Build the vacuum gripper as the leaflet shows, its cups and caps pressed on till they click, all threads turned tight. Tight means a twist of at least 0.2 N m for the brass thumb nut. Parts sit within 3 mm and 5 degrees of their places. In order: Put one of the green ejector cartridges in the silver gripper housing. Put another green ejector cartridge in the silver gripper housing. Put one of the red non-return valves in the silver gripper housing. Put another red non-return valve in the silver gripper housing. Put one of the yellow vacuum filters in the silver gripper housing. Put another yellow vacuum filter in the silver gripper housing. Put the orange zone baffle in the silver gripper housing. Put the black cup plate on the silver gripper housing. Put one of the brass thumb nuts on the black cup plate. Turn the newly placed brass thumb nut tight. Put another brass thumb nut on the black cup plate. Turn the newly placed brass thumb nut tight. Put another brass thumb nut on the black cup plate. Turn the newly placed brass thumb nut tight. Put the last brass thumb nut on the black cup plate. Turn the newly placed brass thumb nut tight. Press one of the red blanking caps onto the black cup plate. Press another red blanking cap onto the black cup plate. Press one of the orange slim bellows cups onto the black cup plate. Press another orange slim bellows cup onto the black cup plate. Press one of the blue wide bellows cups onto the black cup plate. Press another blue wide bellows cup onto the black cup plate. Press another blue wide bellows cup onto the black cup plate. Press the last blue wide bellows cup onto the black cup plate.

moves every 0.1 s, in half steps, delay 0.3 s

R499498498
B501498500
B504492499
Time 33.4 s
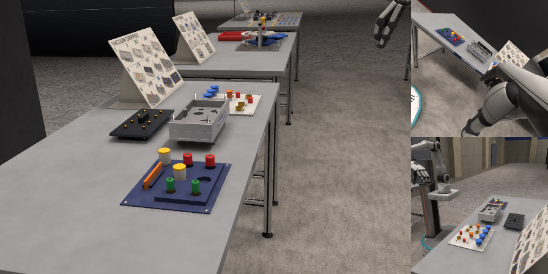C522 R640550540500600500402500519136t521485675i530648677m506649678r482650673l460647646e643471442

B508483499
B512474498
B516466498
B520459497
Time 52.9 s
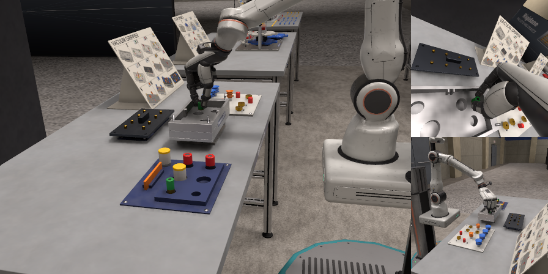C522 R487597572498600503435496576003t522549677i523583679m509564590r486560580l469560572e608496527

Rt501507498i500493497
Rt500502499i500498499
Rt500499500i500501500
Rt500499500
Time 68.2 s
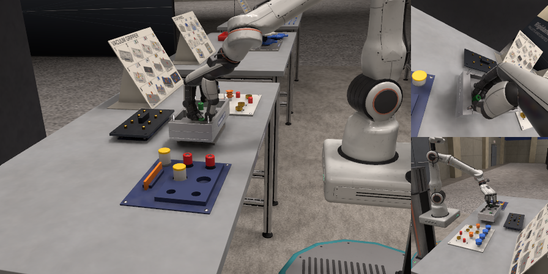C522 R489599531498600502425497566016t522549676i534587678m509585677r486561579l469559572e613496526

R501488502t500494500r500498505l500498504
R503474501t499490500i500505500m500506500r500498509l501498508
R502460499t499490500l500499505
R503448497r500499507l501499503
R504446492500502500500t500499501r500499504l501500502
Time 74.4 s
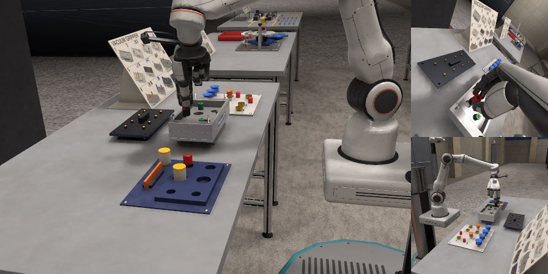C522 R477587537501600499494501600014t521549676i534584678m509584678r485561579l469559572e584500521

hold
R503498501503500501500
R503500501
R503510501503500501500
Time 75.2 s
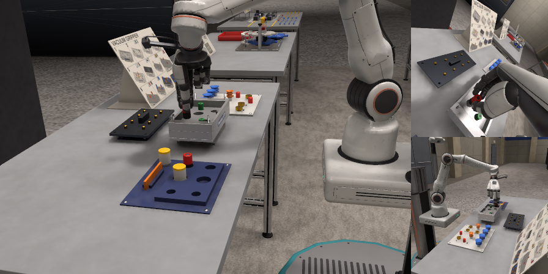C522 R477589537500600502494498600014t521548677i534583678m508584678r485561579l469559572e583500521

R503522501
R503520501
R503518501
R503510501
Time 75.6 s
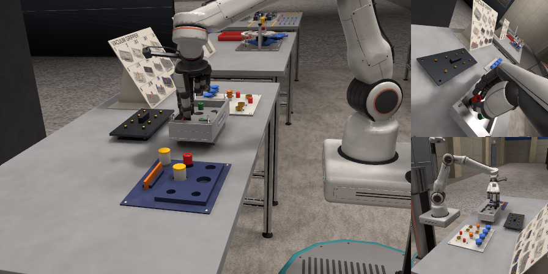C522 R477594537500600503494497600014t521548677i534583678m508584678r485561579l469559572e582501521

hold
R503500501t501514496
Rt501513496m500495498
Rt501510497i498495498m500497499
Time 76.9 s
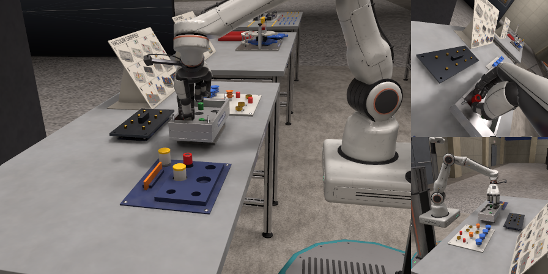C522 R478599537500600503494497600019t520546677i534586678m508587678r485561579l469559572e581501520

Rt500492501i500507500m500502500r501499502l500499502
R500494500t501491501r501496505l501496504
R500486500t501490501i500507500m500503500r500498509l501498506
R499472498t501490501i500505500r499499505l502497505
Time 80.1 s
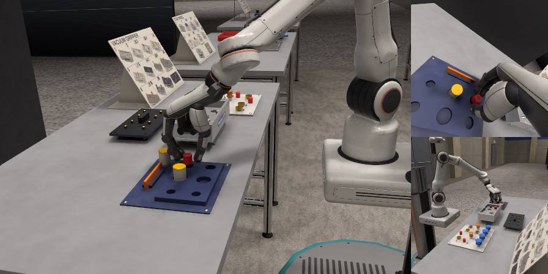C522 R480607486500600500409500541032t522540677i534593678m509593678r486557594l470555585e596497518

Rt500505500i500496500m500495500
Rt500505500i500496500m500495500
Rt500500499i500496501m499500500
Rt500500499i500496500
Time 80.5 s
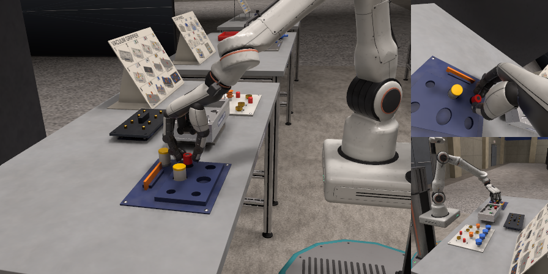C522 R480607486500600500409500541022t521545677i534589678m509588678r486557594l470555585e596497518

Rt500505499i500499500m500497499
Rt501513497i499498498m500494498r500500497l500501498
R501496502t501514497i499497498m500494498r500500496l501500496
R501484502t501513496i499495498m500493497r500500496l501501496
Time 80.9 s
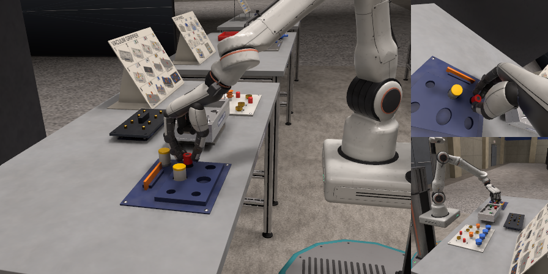C522 R480607486500600500409500541018t521546677i534585679m509586678r486557594l470555585e596497518

R501470502t501513496i499494498r500500496l501501496
R503456503r500500496l501501496
R505450507500498500500r500500496
R505432519500492500500m499492497r500501496l500501497
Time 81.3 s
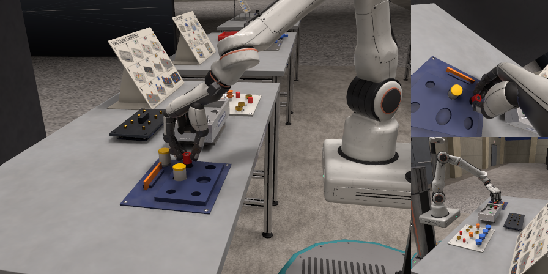C522 R480607486500600500409500541015t521549677i534586678m509586678r486557591l470555582e596497519

R510422537500486500500r500501496l500501497
R517424562500478500500t501513496i499494498r499501496l500501497
R523438579499470498500t501515496i499493498m500492497r499501496l500501497
R524458587499468498500t501517495i498491497m500493497
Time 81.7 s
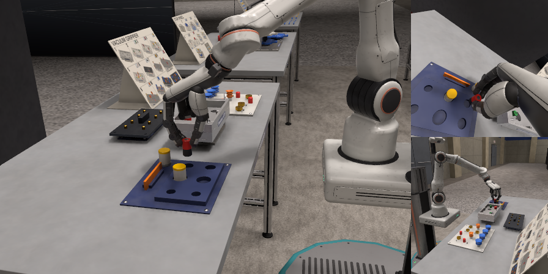C522 R480595488500600500408500539014t522550677i534585678m509585678r486557585l470557577e601496521

R524472587500468500500i498489497r500502498l500501498
R522484581500470500500r500502499l500501499
R520488578500470500500t503516495i497488496
R520494576500472500500
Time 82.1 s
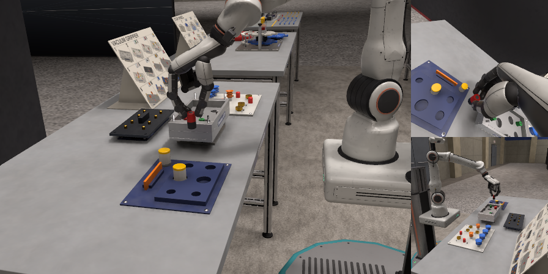C522 R484581503500600500402500519013t521551676i535587678m509582677r486559581l469558573e615496527

R522498575500472500500
R521500573502472499500
R520500576502470499500
R521498580500470500500
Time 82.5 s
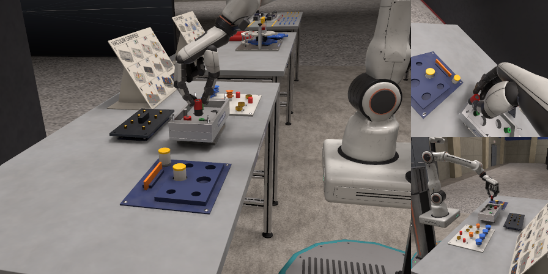C522 R488579520500600499400500497012t520551676i534587678m509581677r486560580l469559572e623496526

R523500585499468498500
R524502587501466497500
R524506592501464497500
R524508592501464497500t504516495i498487496m500496499r499501499
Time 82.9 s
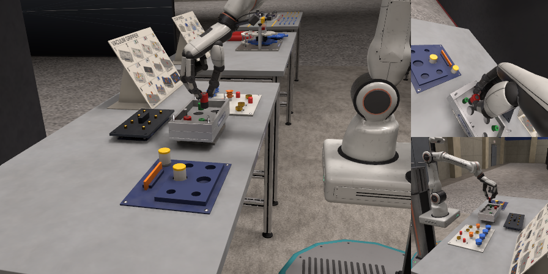C522 R492579537499600499403499475012t520551676i534587678m509581677r486560580l469559572e621496523

R521516586501468497500
R519526568501474497500
R512534544501482497500
R508538521
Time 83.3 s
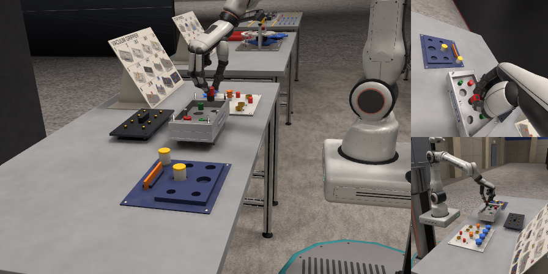C522 R497580556499600500413499451012t520551676i534587678m509581677r486560580l469559572e611496527

R504530505
R502512499501500497500
R501502497
Rt504511497i497489497m500499499
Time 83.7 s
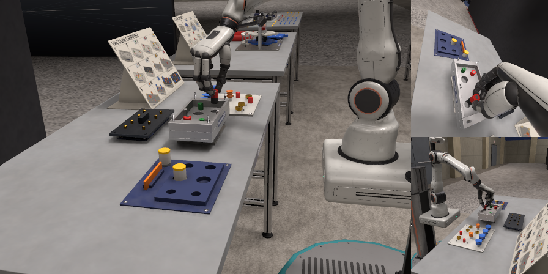C522 R499586567499600499420499439012t521551676i535587678m509581677r485561579l469559572e603496532

hold
hold
R501498502498500501500
R500502504496500501500
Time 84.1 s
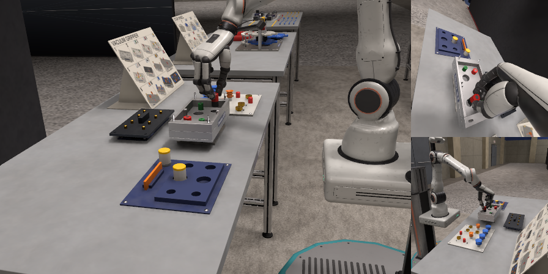C522 R499588566500600500420500439012t521551676i534587678m509581677r485561579l469559572e603496533

R498510505494500500500
R496518506492500501500
R497522503
R501524502498500501500
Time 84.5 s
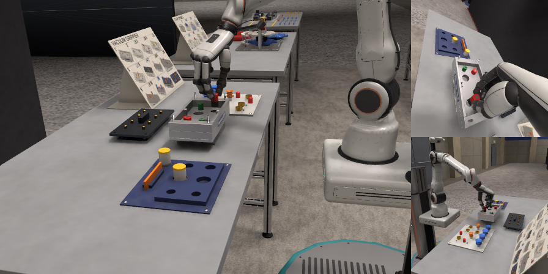C522 R499588567500600498420499439013t522550677i534588679m508581677r485561579l469559572e602497533

R502522499t502511497i498488496m501500500
R502522499
R502522499
R502518499
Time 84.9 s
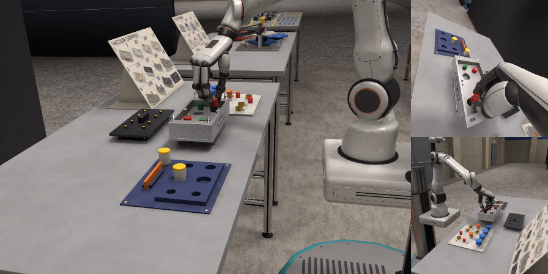C522 R498593567500600494421496439013t522550677i534588679m508581677r485561579l469559572e599497536

R502510499
hold
Rt503513496i498488496m499499500
Rt503515496i497487496m499498500
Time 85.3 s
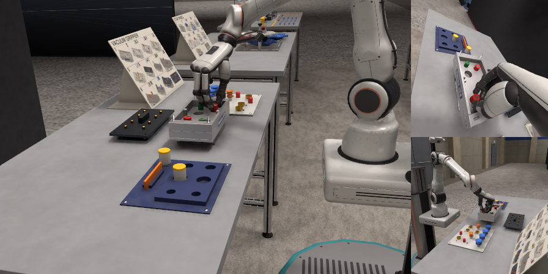C522 R498598567500600494420496439013t522550677i534587678m509581677r485561579l469559572e598497537

Rt502512497i498490497
Rt501504499i499497499m501500500
Rt500499500i500501500m501501500
Rt500498500i500501500m501502500
Rt500498500i500502500m500503500
Rt500498500i500502500m500504500
Rt500497500i500504500m500505500
Ri500503500m500503500
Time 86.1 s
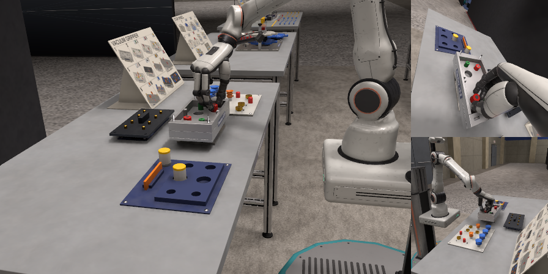C522 R498598567499600495420496440015t521549677i534589679m509581677r485561579l469559572e598497537

Rt500497500i500499500m500503501r500498506l501498505
Ri499497500r500498505l500498504
Rt500497500i499498500m500503501r501497510l500497508
R500494500t500497500i500501499m500504500l500499505
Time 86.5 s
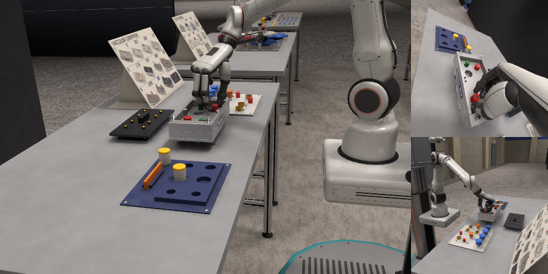C522 R498598567500600494420496440023t521545677i534593679m509587677r485561579l469559572e598497537

R500486500i500501500m500502500r500500505l501500504
R502472499t500492500i500506500m500507500r500500503l501500502
R502460499r500500503l501500502
R502454499t500495500r500500503l500500502
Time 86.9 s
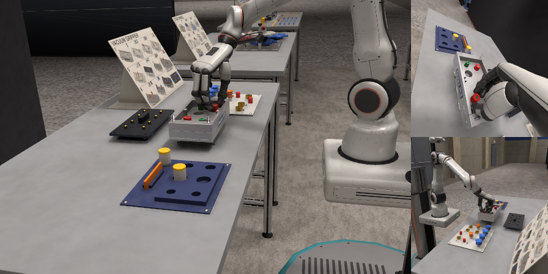C522 R498598567500600494420496440025t521544677i533590679m509589678r486558587l469556579e598497537

R499454492500502500500t500499500r500500502l500500502
R493464469500508500500
R487476441500516500500l501499501
R479488416502522499500l501499501
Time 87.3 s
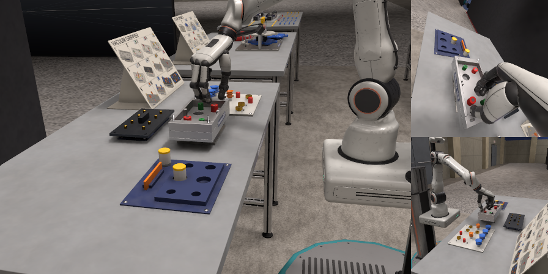C522 R498592567499600495420496440038t521536677i534596678m509596678r486557592l469556582e600497535

R476492400502526499500
R475496392503528501500
R475498394503528501500
R475498394501528502500
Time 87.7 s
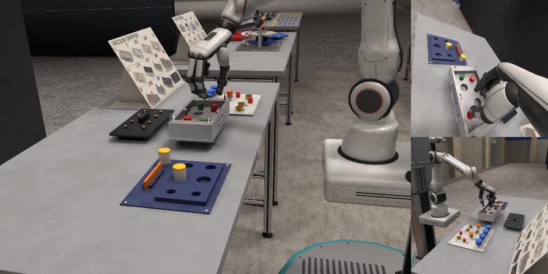C522 R495585556500600495414497449039t521536677i534596678m509597678r486557594l470556584e607496529

R475498398501526504500
R477498404501524504500
R479500410501524502500
R479500414499522503500
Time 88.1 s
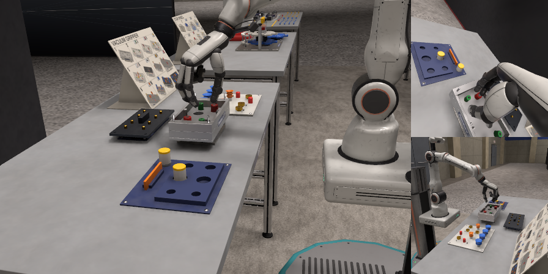C522 R490585533500600497405500468039t521536677i534596678m509597678r486557594l470555585e616496525

R479502414499522503500
R479504414501522502500
R479506414501522502500
R478508412500524500500
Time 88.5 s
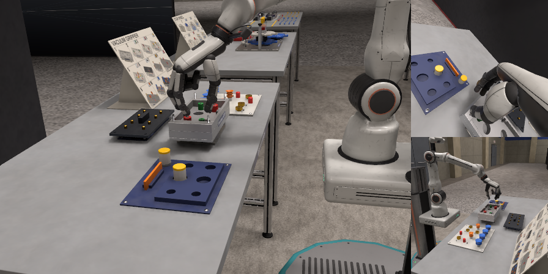C522 R486585516500600498401500484039t521536677i534596678m509597678r486557594l470555585e618496526

R476514407500524500500
R474520401500526500500
R476532407498526501500
R479546416498522501500
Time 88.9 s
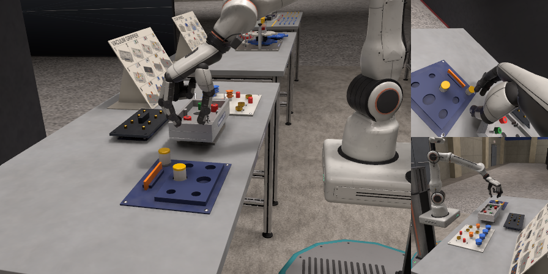C522 R481586497499600499400499500039t521536677i534596678m509597678r486557594l470555585e610496526

R487550441500514500500
R493546470500508500500
R499530492
R502512499
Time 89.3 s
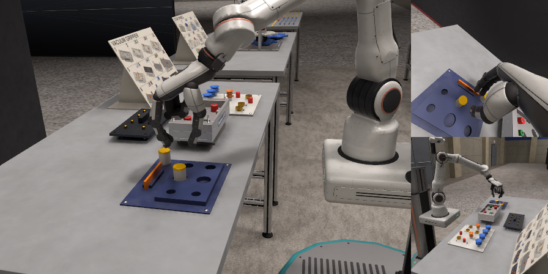C522 R476594474500600500402500522039t521536677i534596678m509597678r486557594l470555585e596497518

hold
hold
hold
hold
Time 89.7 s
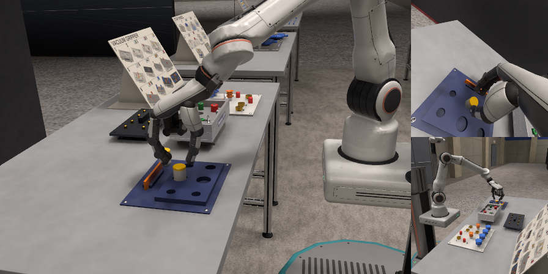C522 R475601469501600500403501525039t521536677i534596678m509597678r486557594l470555585e591499514

R505514502
R508528504501500502500
R505530502
R503522501
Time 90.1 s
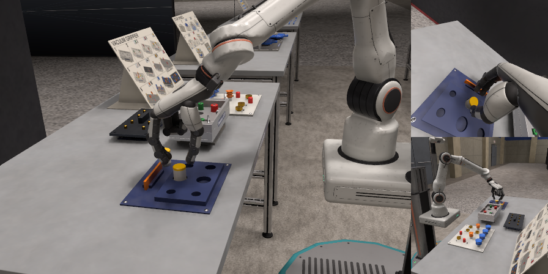C522 R475601469500600500403500525039t521536677i534596678m509597678r486557594l470555585e591499514

R503512501
hold
hold
Rt500503500i500496500m500497500
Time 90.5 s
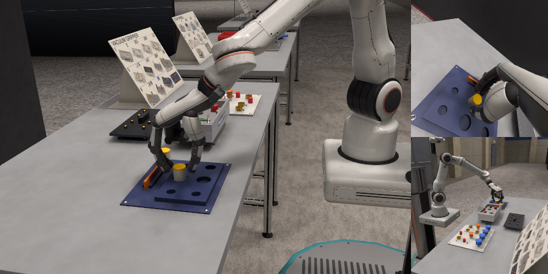C522 R475607470500600500403500525039t521536677i534596678m509597678r486557594l470555585e590499514

Rt500506500i500494500m500495500
Ri500494500m500495500
Rt500505500i500494500m500495500
Rt500504500i500494500m500495500
Rt500501500i500497500m500495500
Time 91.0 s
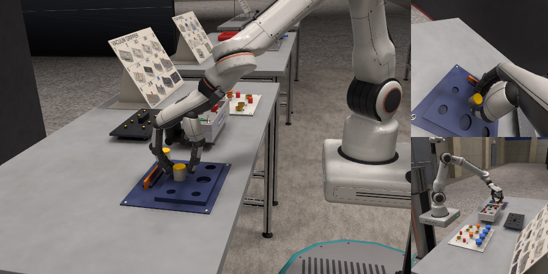C522 R475607470500600500403500525031t521540677i534592678m509593678r486557594l470555585e590499514

Rt500500499i500499500m500498500
Rt501508498i499495499m500498499r500500499l500500499
Rt501516496i499492497m500495497r500500496l501500496
hold
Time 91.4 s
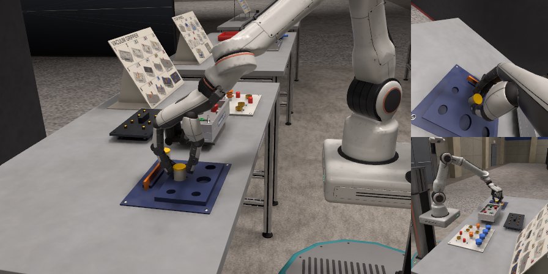C522 R475607470500600500403500525026t521541677i534588679m509589678r486557594l470555585e590499514

R501496502r500500496l501501496
R501484502t502514497m499494498r500500496l501501496
R501470502r500500496
R503460503t502515496i499493498r499501496l500501497
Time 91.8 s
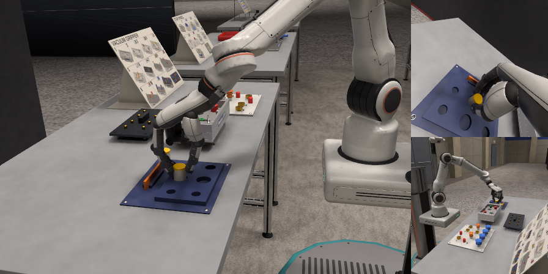C522 R475607470500600500403500525023t521543677i534587678m509588678r486557590l470556581e590499514

R505452507500502500500i498492498r499501496l500501497
R506438521500508500500r499501496l500501497
R508428540500514500500t503516496i498491498m500493498r500501496l500501497
R514432561499522498500t503517495m500492497l500501497
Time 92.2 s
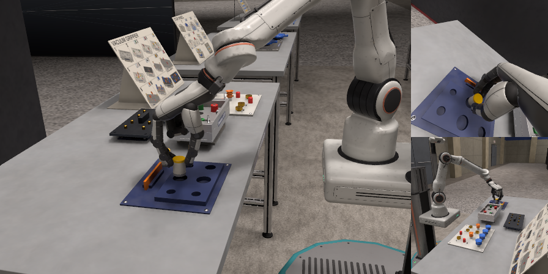C522 R475601470500600500403499525023t521543677i534587678m509588678r486557585l470557577e592499515

R519442578499528498500t503518495i499490497r500502498l500501498
R521458590500532500500t502518495r500502498l500501499
R523468596502534499500
R524478598502534499500i498490497r499502499
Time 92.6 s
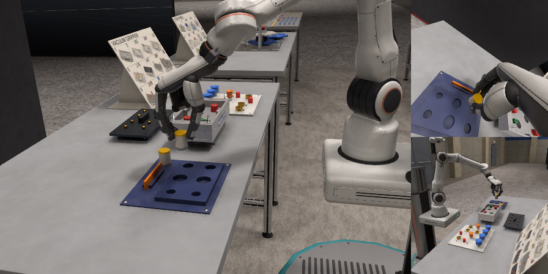C522 R477587480500600500407500538023t521544677i534587679m509588678r486558581l469559573e598497519

R524484598502536499500
R524490598503536497500
R523492596503536497500
R523498596504534499500
